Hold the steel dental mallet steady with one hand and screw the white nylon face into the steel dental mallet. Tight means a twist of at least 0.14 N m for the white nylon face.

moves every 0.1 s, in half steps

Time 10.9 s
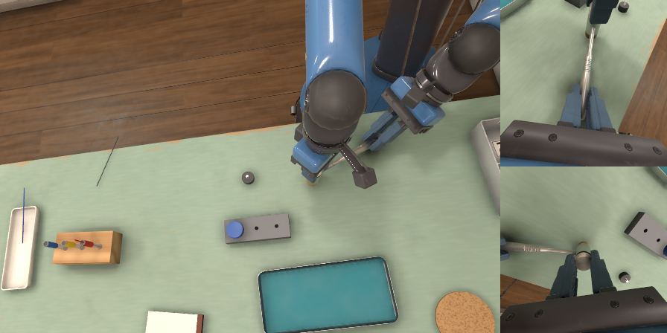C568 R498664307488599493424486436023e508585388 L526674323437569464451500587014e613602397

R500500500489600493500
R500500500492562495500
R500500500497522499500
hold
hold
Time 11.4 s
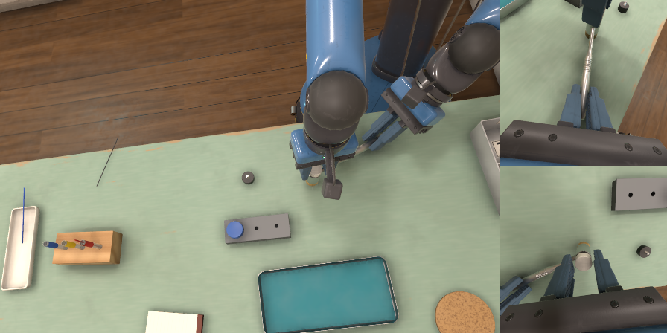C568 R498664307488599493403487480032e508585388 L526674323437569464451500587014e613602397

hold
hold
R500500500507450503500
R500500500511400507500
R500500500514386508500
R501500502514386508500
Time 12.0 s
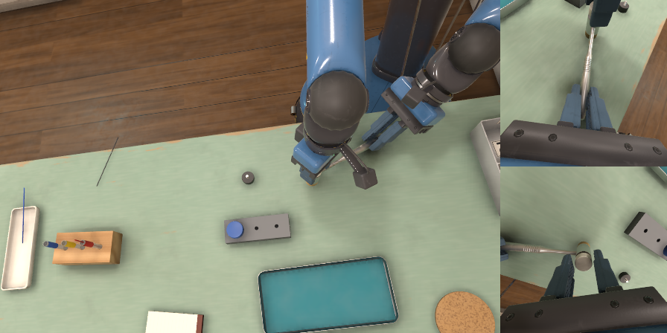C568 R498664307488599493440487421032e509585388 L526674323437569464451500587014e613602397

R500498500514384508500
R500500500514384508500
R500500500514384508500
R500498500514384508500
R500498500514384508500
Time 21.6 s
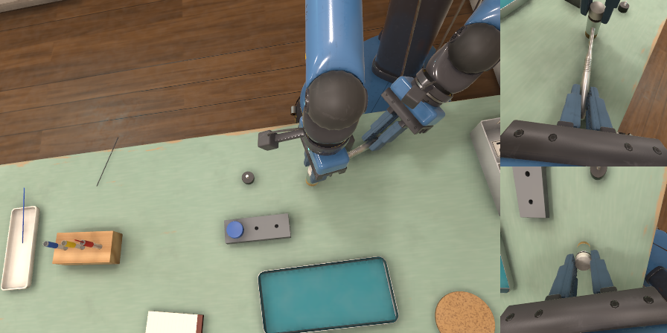C568 R498664307488599493483505598024e508585388 L526674323437569464451500587014e613602397

R500500500486616492500
R500500500486616492500
R500500500488616491500
R500500500488616491500
R500500500486616492500
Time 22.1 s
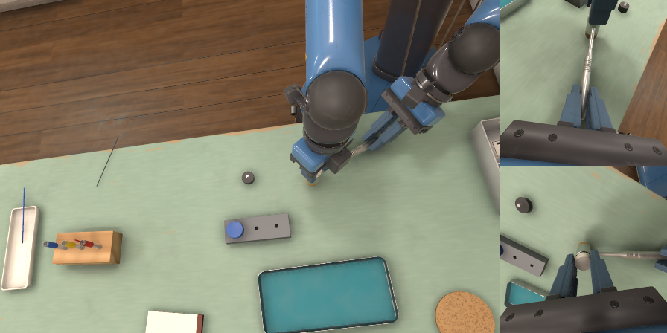C568 R498664307488599493581514557024e508585388 L526674323437569464451500587014e613602397

R500500500486616492500
R500500500488616491500
R500500500488616491500
R500500500486616492500
R500500500486616492500
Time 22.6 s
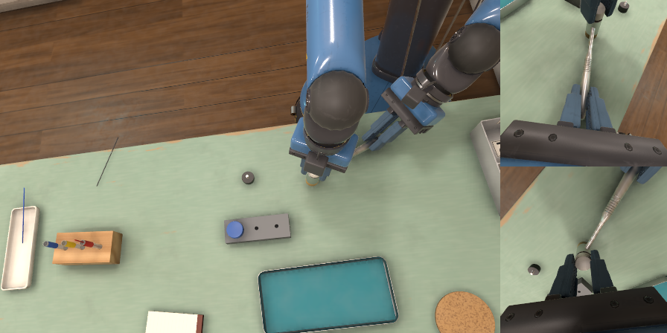C568 R498664307488599493587507452024e509585388 L526674323437569464451500587014e613602397

R500500500486616492500
R500500500486614492500
R500500500486614492500
R500500500486616492500
R500500500486616492500
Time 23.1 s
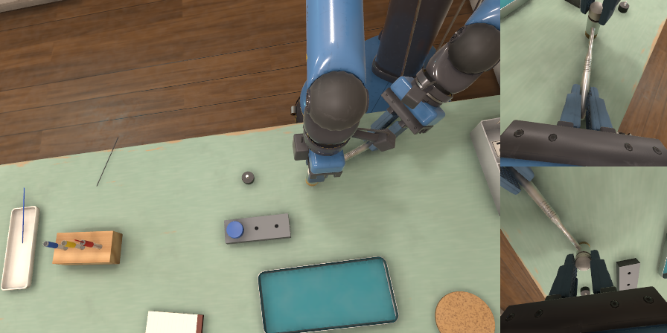C568 R498664307488599493496493400024e509585388 L526674323437569464451500587014e613602397

R500500500486616492500
R500500500486616492500
R500500500486616492510
R500500500486616492508
R500500500486608492500
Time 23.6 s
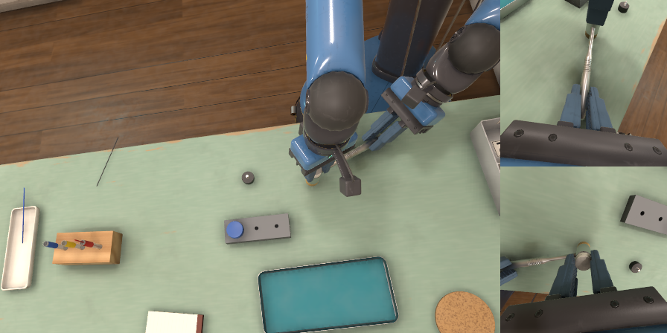C568 R498664307488599493409486460024e508585388 L526674323437569464451500587014e613602397

R500500500492568495500
hold
hold
hold
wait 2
R501500502505452504500
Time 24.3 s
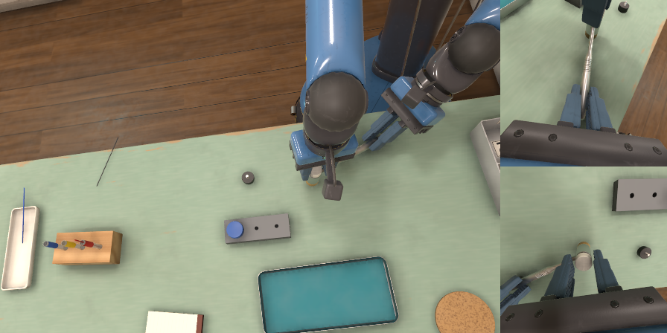C568 R498664307488599494403487479032e508584388 L526674323437569464451500587014e613602397

R501500502511402507500
R500498500514386508500
R499498498513384506500
R500500500513384506500
R500500500514384508500
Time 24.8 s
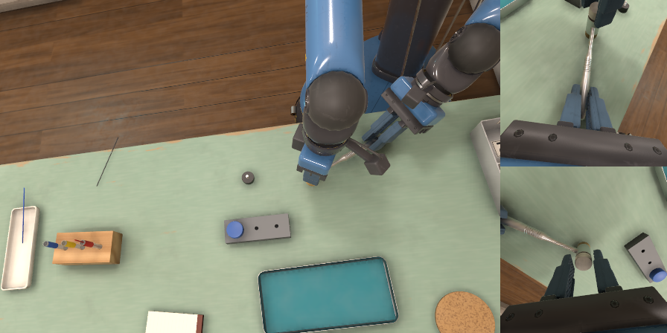C568 R498665307488599493470490405032e508585388 L526674323437569464451500587014e613602397

R500498500514384508500
R500498500514384508500
R499500503514386508500
R500500500514386508500
R500500500514384508500
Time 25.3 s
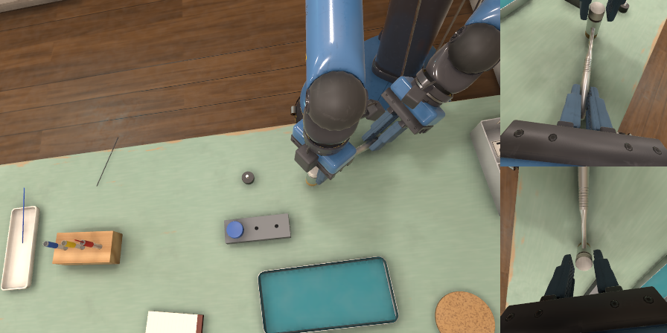C568 R498664307488599494572504430032e508585388 L526674323437569464451500587014e613602397

R500500500514384508500
R501500502514384508500
R500498500513384506500
R500500500513384506500
R500500500512384509500
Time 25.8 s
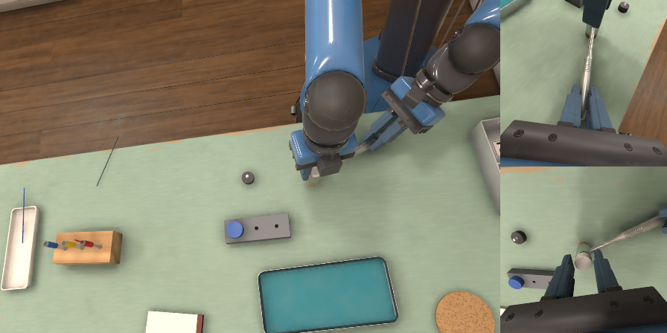C568 R498665307489599493593513534032e508585388 L526674323437569464451500587014e613602397

R500498500512384509500
R500498500514386508500
R500500500514386508500
R500500500514384508500
R500500500514384508500
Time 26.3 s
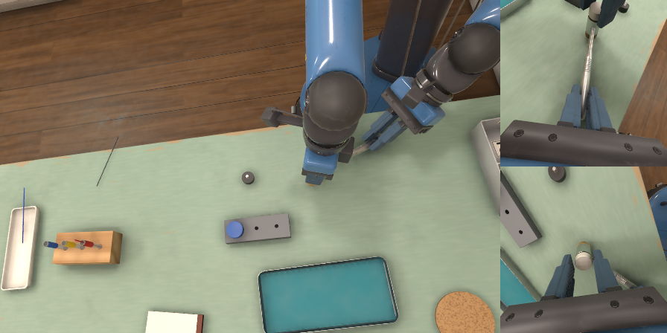C568 R498664307488599493510508599032e508585388 L526674323437569464451500587014e613602397

R500500500512384509500
R501500502512384509500
R501498502514384508500
R500498500514384508500
R500500500513394506488
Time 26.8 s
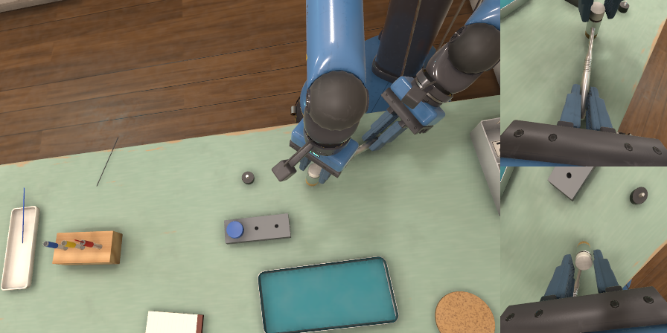C568 R498664307488599493416493553032e509585388 L526674323437569464451500587014e613602397

R498500501508434505500
hold
R500500500500496500500
R500500500499508498500
R500500500493550497495
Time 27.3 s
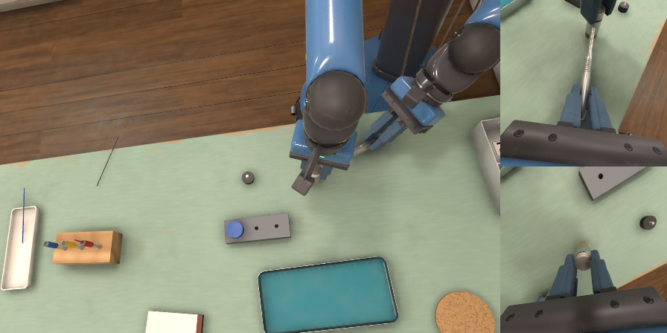C568 R498664307488599493405491528024e508585388 L526674323437569464451500587014e613602397

R500500500490594495500
R500500500486612492500
R500500500486614492500
R500500500486616492500
R500500500486616492500
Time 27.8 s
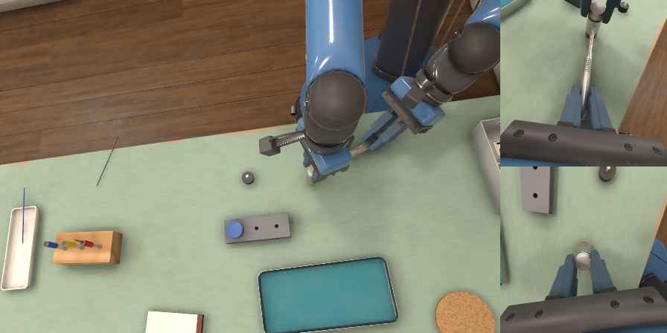C568 R498664307488599493473504596024e508585388 L526674323437569464451500587014e613602397

R500500500486616492500
R500500500486616492500
R500500500486616492500
R500500500486616492500
R500500500486616492500
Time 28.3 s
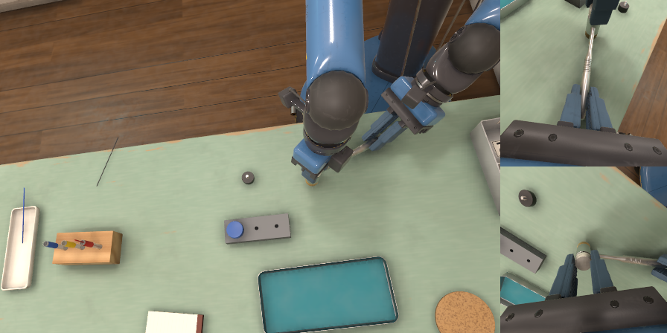C568 R498664307488599493574514566024e508585388 L526674323437569464451500587014e613602397

R500500500486616492500
R500500500486616492500
R500500500486616492500
R500500500486616492500
R500500500486616492500
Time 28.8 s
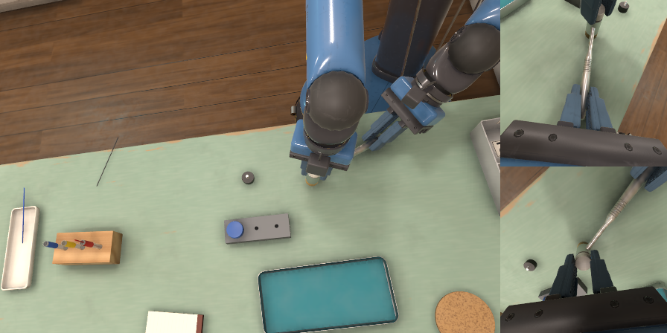C568 R498665307488599493592509461024e508585388 L526674323437569464451500587014e613602397

R500500500486616492500
R500500500486616492500
R500500500486616492500
R500500500486616492500
R500500500486616492500
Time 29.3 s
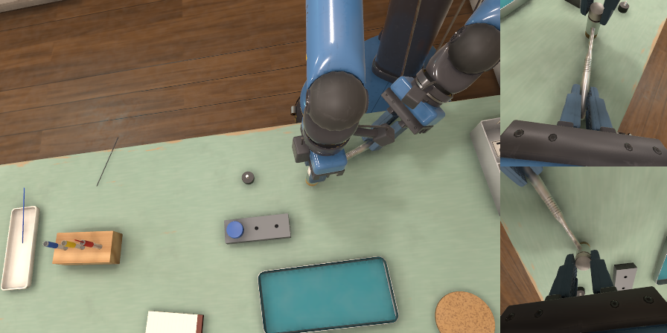C568 R498665307488599493506494400024e508585388 L526674323437569464451500587014e613602397

R500500500486616492500
R500500500486614492500
R500500500486614492510
R500500500486616492508
R500500500486608492500
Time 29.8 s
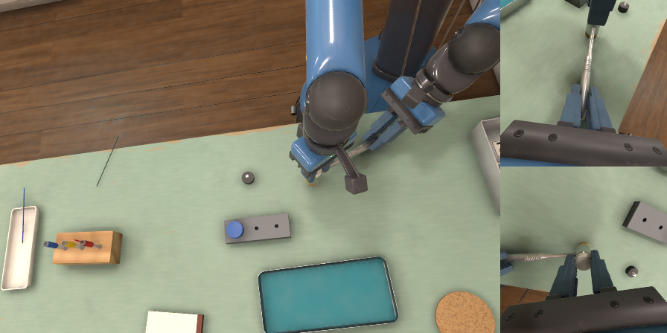C568 R498665307488599493414486451028e508585388 L526674323437569464451500587014e613602397

R500500500492568495500
hold
hold
hold
hold
hold
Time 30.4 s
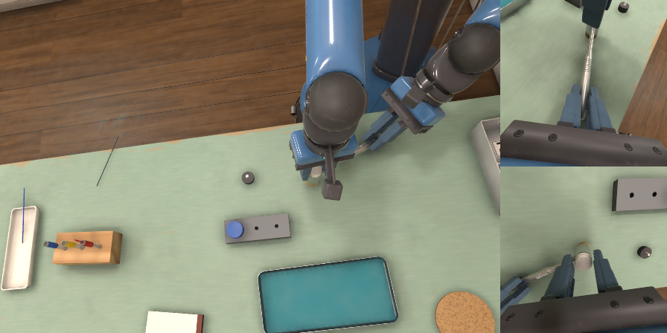C568 R498665307488599493403487479032e508584388 L526674323437569464451500587014e613602397

R501500502505452504500
R500500500511402507500
R500498500514386508500
R500498500514384508500
R500500500514384508500
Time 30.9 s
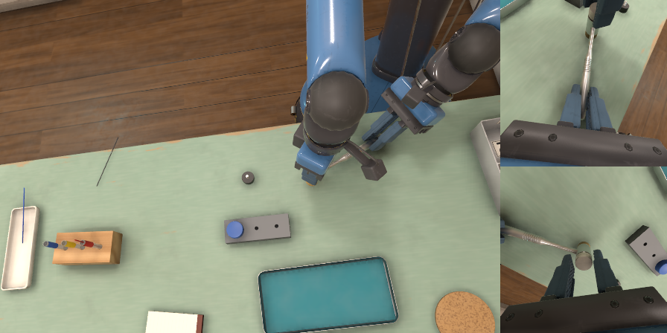C568 R498665307488599493459489409032e509585388 L526674323437569464451500587014e613602397

R500500500514384508500
R500498500514384508500
R500500500514384508500
R500500500514384508500
R500500500514384508500
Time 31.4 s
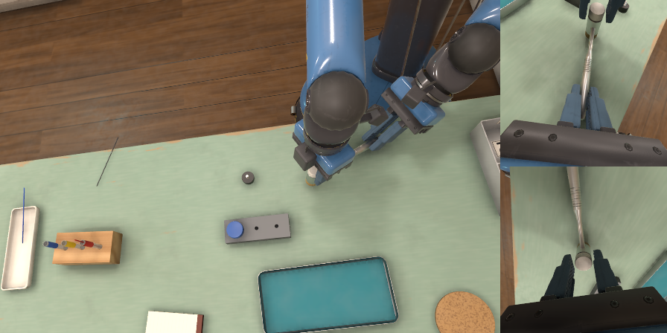C568 R498665307488599493564502423032e509585388 L526674323437569464451500587014e613602397

R500500500514386508500
R500498500514386508500
R500498500514384508500
R501500502514384508500
R501500502514384508500
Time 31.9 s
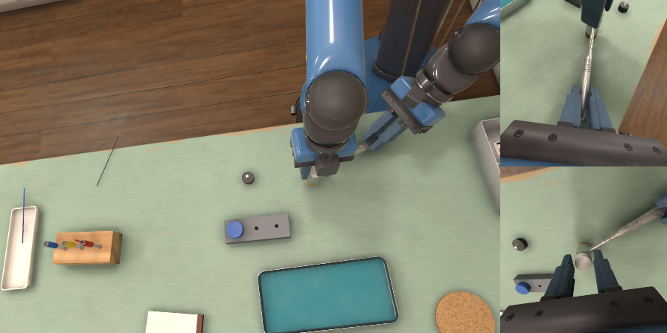C568 R498665307488599493596513523032e508585388 L526674323437569464451500587014e613602397

R500500500514384508500
R500500500514384508500
R500498500514384508500
R500498500514384508500
R500500500512384509500
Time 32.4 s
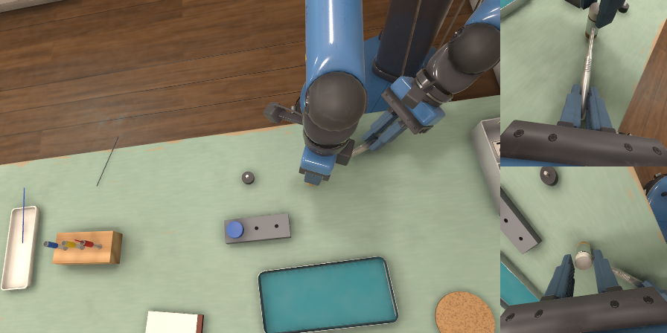C568 R498665307488599493521509597032e508584388 L526674323437569464451500587014e613602397

R498500501512386509500
R500500500514386508500
R500498500514384508500
R500500500514384508500
R501500502514384508500
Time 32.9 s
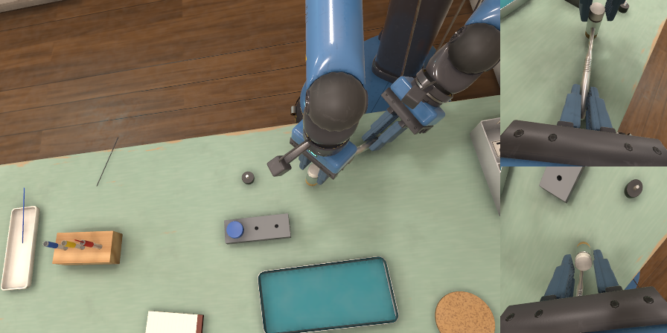C568 R498665307488599494422495563032e508584388 L526674323437569464451500587014e613602397

R500498500511392507488
R500500500508434505500
R500500500503478501500
R500498500500496500500
hold
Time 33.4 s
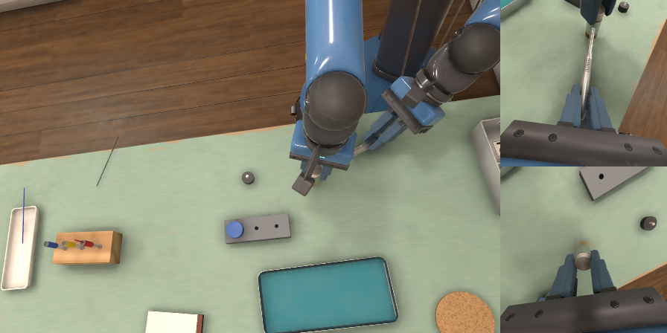C568 R498665307488599493404490526024e508585388 L526674323437569464451500587014e613602397

hold
R500500500500508500500
R500500500493550497495
R500500500489594493500
R501500502486612492500
R500500500486614492500
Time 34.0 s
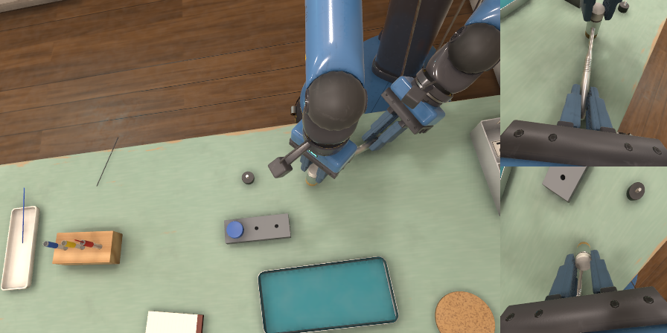C568 R498665307488599493435498576024e508585388 L526674323437569464451500587014e613602397

R500500500488614491500
R500500500488616491500
R500500500486616492500
R500500500486616492500
R500500500488616491500
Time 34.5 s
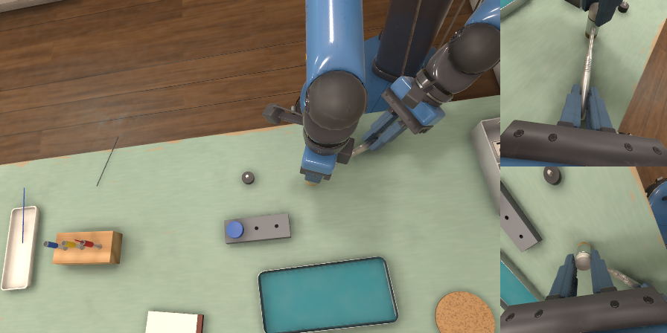C568 R498665307488599493538511592024e508585388 L526674323437569464451500587014e613602397

R500500500488616491500
R500500500486616492500
R500500500486616492500
R500500500486616492500
R500500500486616492500
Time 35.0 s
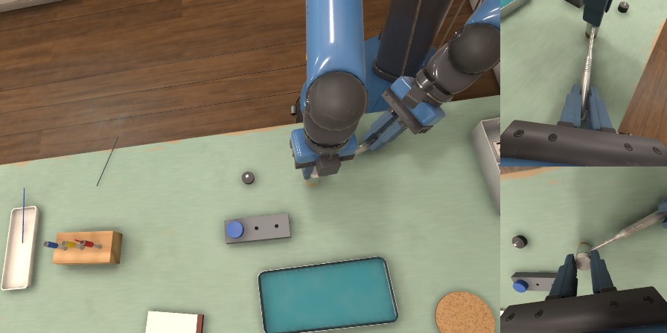C568 R498665307488599493599513505024e509585388 L526674323437569464451500587014e613602397

R500500500486616492500
R500500500486616492500
R500500500486616492500
R500500500486616492500
R500500500486616492500
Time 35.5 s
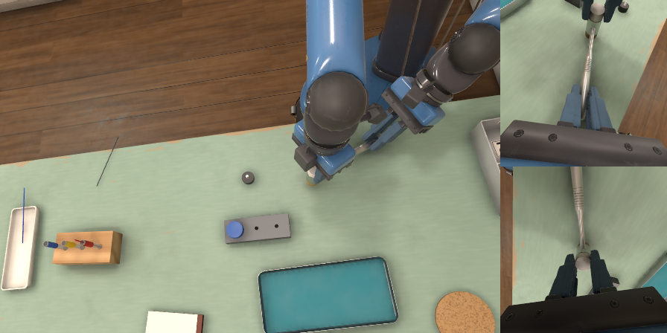C568 R498665307488599493548500413024e509585388 L526674323437569464451500587014e613602397

R500500500486614492500
R500500500486616492500
R500500500486616492500
R500500500486616492500
R500500500486616492510
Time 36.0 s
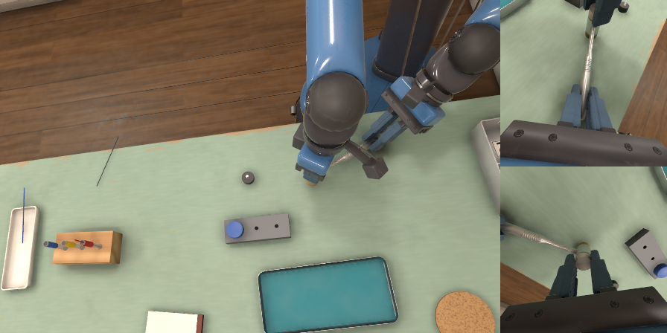C568 R498665307488599493444488418024e508584388 L526674323437569464451500587014e613602397

R500500500486616492508
R500500500487608494500
R500500500492566495500
R500500500496522498500
hold
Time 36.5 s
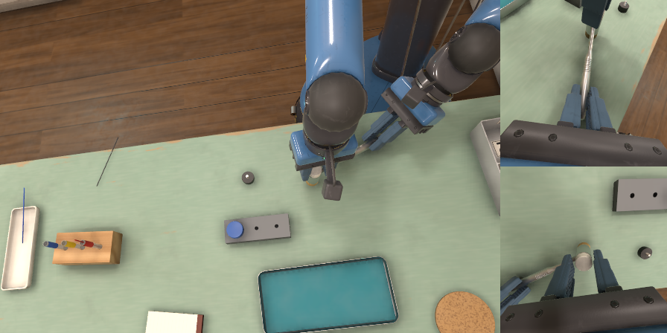C568 R498665307488599493403487479032e508584388 L526674323437569464451500587014e613602397

hold
R500498500
hold
hold
R500500500507452503500
R500500500511402507500
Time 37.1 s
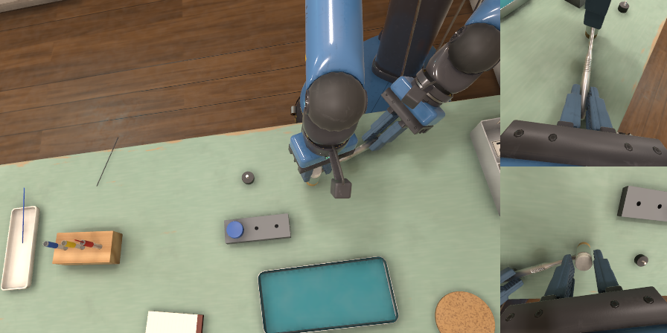C568 R498665307488599493412486455032e508584388 L526674323437569464451500587014e613602397

R500498500514386508500
R501500502514384508500
R500500500514384508500
R500500500514384508500
R500498500514384508500
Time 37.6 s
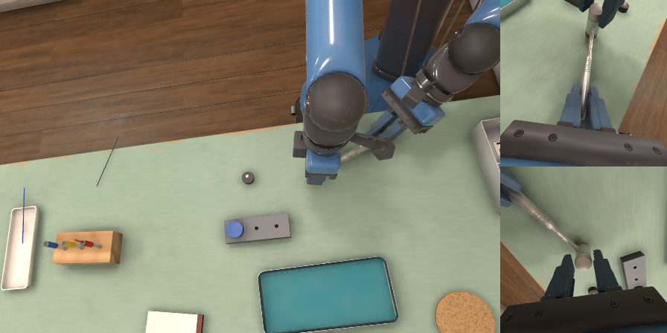C568 R498665307488599493502494400032e508584388 L526674323437569464451500587014e613602397

R501500502514384508500
R501500502514384508500
R500498500513386506500
R500500500514386508500
R498500501514384508500
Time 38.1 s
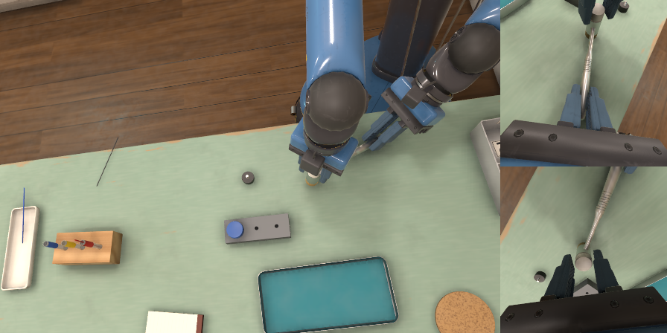C568 R498665307488599493590508457032e508585388 L526674323437569464451500587014e613602397

R500498500514384508500
R500500500514384508500
R500500500514384508500
R500498500514386508500
R500500500514386508500
